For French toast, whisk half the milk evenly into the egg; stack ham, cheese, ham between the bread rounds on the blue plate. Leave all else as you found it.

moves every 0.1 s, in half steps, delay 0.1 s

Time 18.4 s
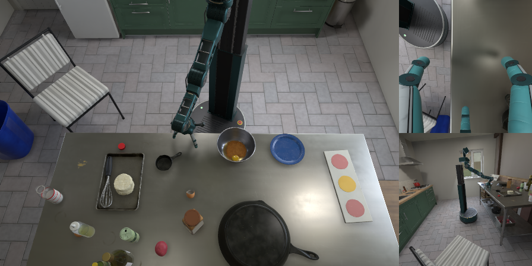C561 R478847438500600500456500410148t500416653i573542653m427542653e494764478

hold
R491482480494512498500
R476454452483532494500
R463432432475546491500
R460422429473550490500
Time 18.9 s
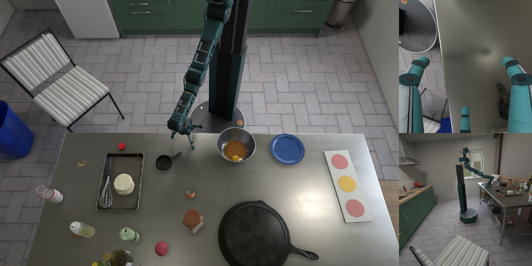C561 R475841431502600492444495417148t500416653i573542653m427542653e492762477

R457416433474550488500
R456410439475548487500
R454404442475548484500
R454400449477548481500
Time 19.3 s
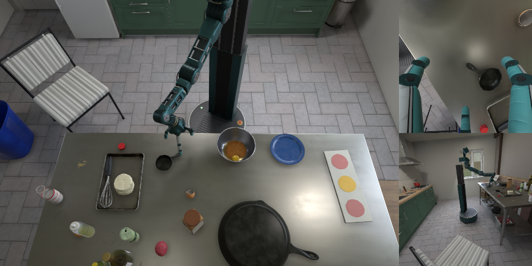C561 R466823417504596474418488444148t500416653i573542653m427542653e484757478

R454394461478548479500
R454388471477546476500
R458384488478546474500
R461382501479546473500
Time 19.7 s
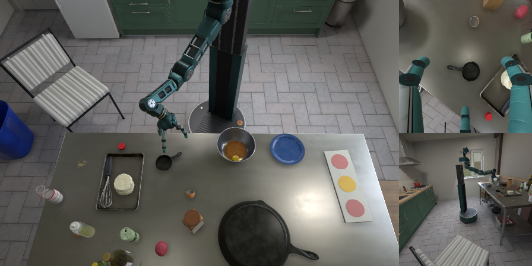C561 R457800409507590457403496476148t500416653i573542653m427542653e477754481

R468384517482544469500
R471386531483542468500
R472386544482542465500
R474390552483542463500
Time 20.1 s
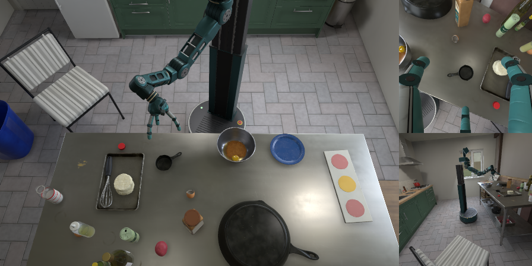C561 R450775413509582444402516507148t500416653i573542653m427542653e470757489

R477398554485536464500
R481410549486528465500
R485430535489522472500
R489454521493514481500
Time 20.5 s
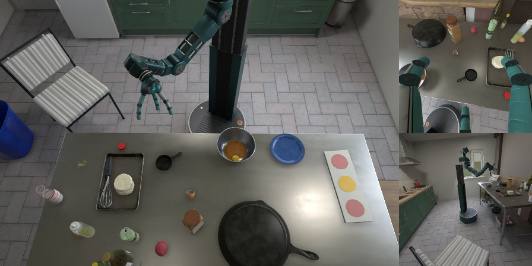C561 R446755423513573433413541527148t500416653i573542653m427542653e465760498

R495476511495508490500
R498490503
hold
hold
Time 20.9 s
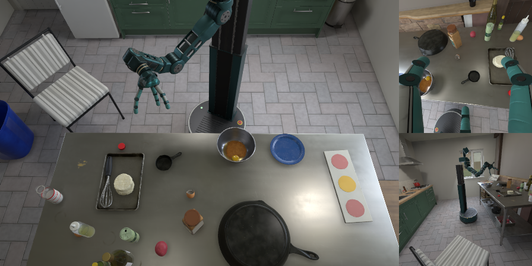C561 R445750425515570430417547530148t500416653i573542653m427542653e463760500

hold
R543518477491504518500t500503500i497498500m503498500
R587536456482508536500t500509500i492496500m508496500
R618544445478512545500t500512500i490494500m510494500
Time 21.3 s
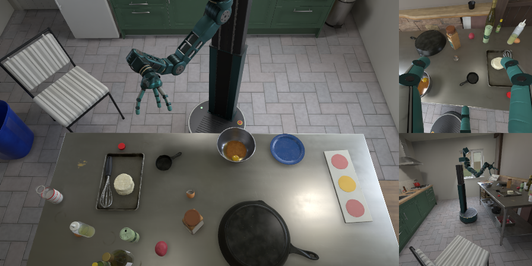C561 R449752422508568427414542530147t500418653i571541653m429541653e465763500

R621538447477514547500t500510500i491495500m509495500
R619536450476514546500t500507500i497498500m503498500
R613538453476512546500t500504500i497498500m503498500
R609538458474508545500t500498501i494497501m506497501
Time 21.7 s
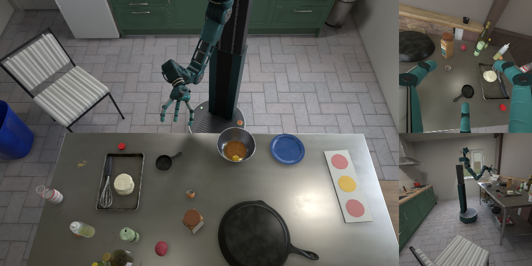C561 R473760411480553418407517534124t500431653i561535653m439535653e489781499

R603536464473504542500t500511502i477487501m523487501
R568524479483502527500t500501499i499500499m501500499
R528510494t500508500i492495500m508495500
Rt500496498i511506498m489506498
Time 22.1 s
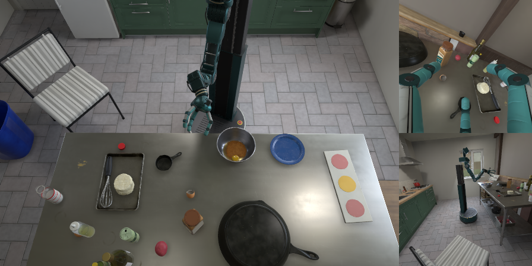C561 R490765404466534412407499536104t500436653i550529654m450529654e508791506

hold
hold
Rt500498500i503502500m497502500
R503500499
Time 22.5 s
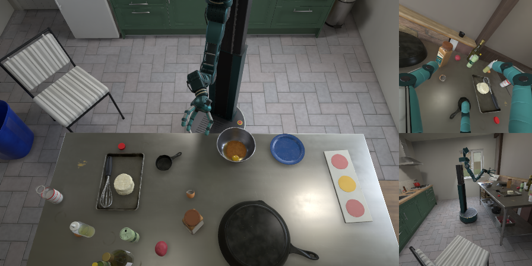C561 R490765405466534412407500536117t500433652i558533652m442533652e509792506

hold
B500500498
B500500491
B500500481
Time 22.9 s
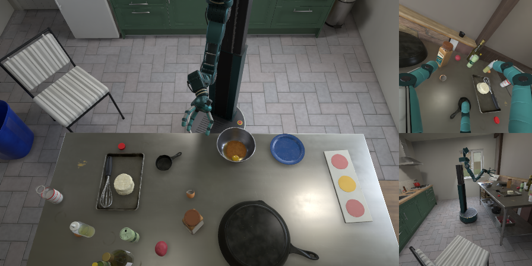C561 R490765405466534412407500536119t500432653i559534653m441534653e509792506

R497500501 B500500469
B500500459
R497500501 B500500450
B500500442
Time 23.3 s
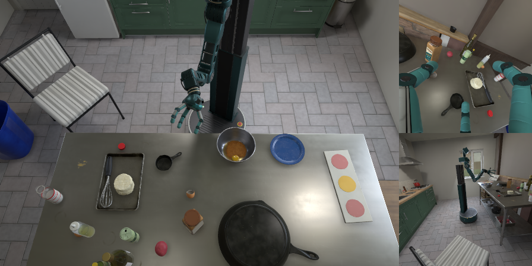C561 R475765409458534416410500544119t500432653i558534653m442534653e504792508

R497500501 B500500435
B500500429
R499500502 B500500423
B500500419
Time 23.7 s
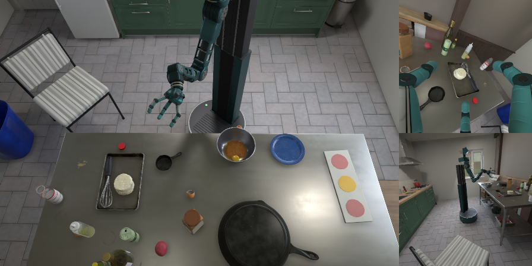C561 R447765422443534425420500561119t500432653i558534653m442534653e495792513

R499500502 B500500416
B500500414
B500500414
B500500416
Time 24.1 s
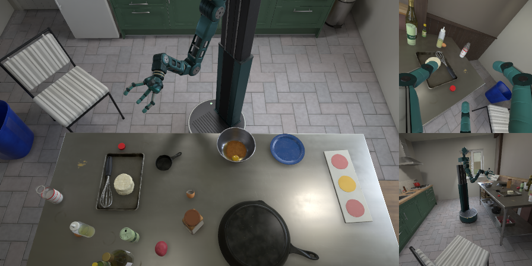C561 R416766447427534441437500578119t500432653i559534653m442534653e484792523

B500500419
B500500423
B500500428
B500500434
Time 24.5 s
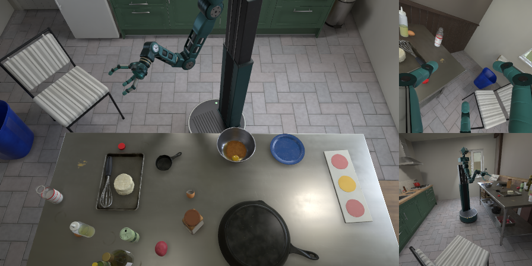C561 R393766476415534459457500590119t500432653i559534653m442534653e477792535

B500500441
B500500449
R501498498 B500500459
B500500469
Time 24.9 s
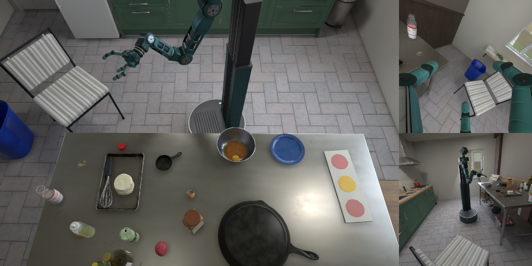C561 R381765500410534474472500596119t500432653i559534653m441534653e473792545

R502500497 B500500479
B500500490
R502500497 B503500499
B508500506
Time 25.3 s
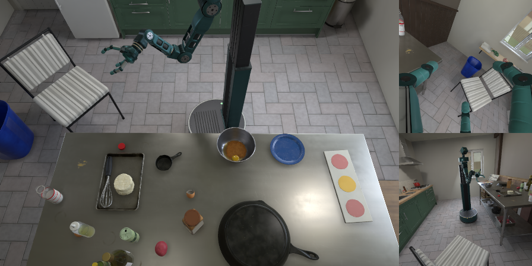C561 R378765507409534478477500597119t500432653i559534653m441534653e472792549

B516500511
B525500517
B533501521
R492504497500500500500 B541501526
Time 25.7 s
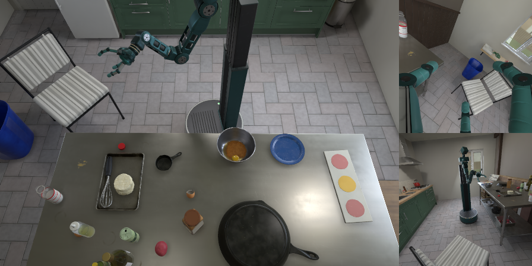C561 R373765501409534475474500596119t500432653i559534653m441534653e467792546

B547501529
R498502496 B553502533
B559502538
B564502540
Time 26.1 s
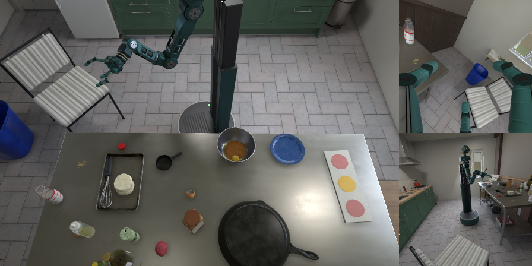C561 R359765483412534467465500594119t500432653i559534653m441534653e450792537

B568503541
B571503545
B574503546
B575503546
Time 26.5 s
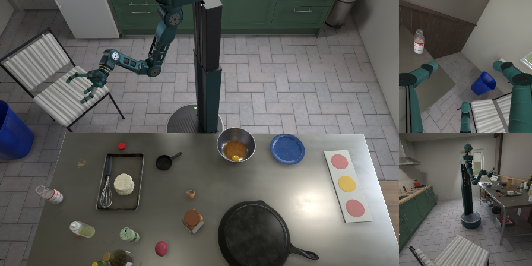C561 R342765457416534457454500589119t500432653i559534653m441534653e427792522

B575504548
B575504547
B574503545
B572503542
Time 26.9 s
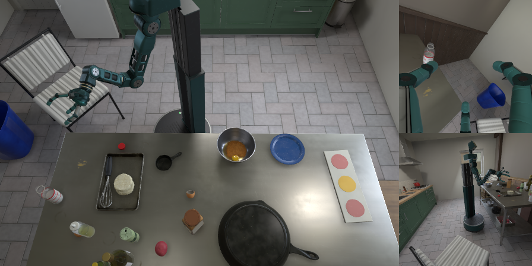C561 R328765425423534446442500581119t500432653i559534653m441534653e403792502

B568503543
B565503541
B560502536
B555502533
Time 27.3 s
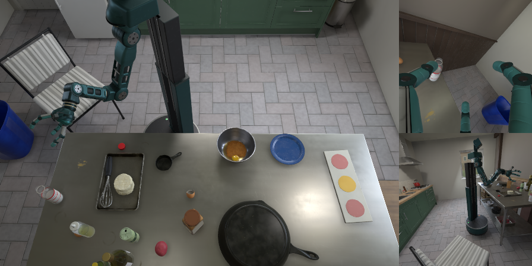C561 R318766396430534437433500574119t500432653i559534653m441534653e383792480

B548502530
B542502526
B534501520
R502498504 B526501515
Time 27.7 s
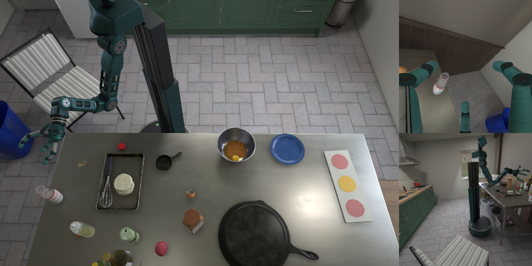C561 R314766374436534431427500568119t500432653i559534653m442534653e371792463

B519501511
B511501507
hold
hold
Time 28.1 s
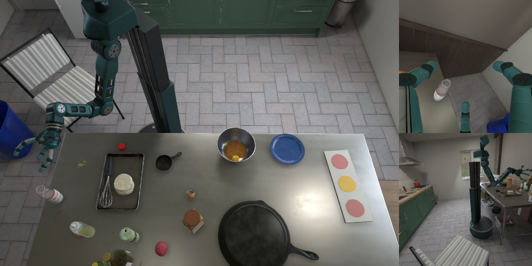C561 R312766367438534430425500566119t500432653i559534653m442534653e366792456

hold
hold
hold
hold
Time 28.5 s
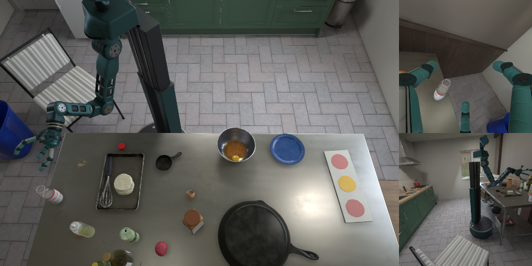C561 R313765368438534429425500566119t500432653i559534653m442534653e366792456

hold
hold
R501498503
hold
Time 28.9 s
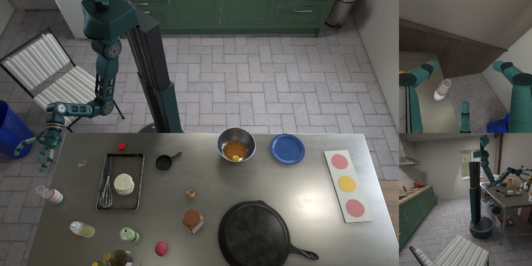C561 R313765367438534429425500566119t500432653i559534653m442534653e366792456

R500500500
R499506497
R501518498e500516500
R500532500e498532499
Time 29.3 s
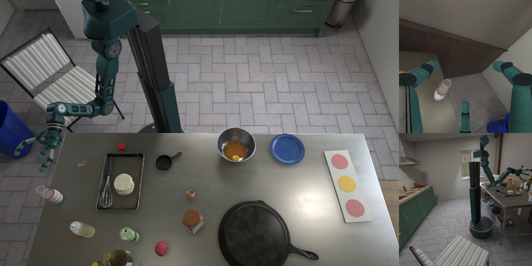C561 R313766367438534429425500566119t500432653i559534653m442534653e366792456

R502544501e500544500
R500550500e502546504
R500552500e502546504
R500550500e501546503
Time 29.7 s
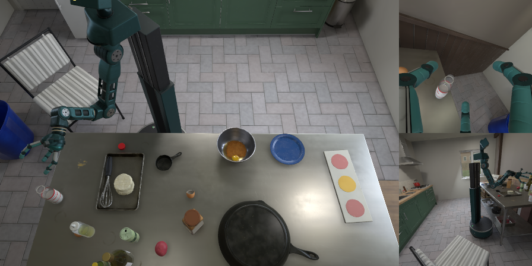C561 R313776367438534429425500566119t500432653i559534653m442534653e366800457

R500544500e500544500
R500542500e500544500
R500542500e500542500
R500540500e498542499
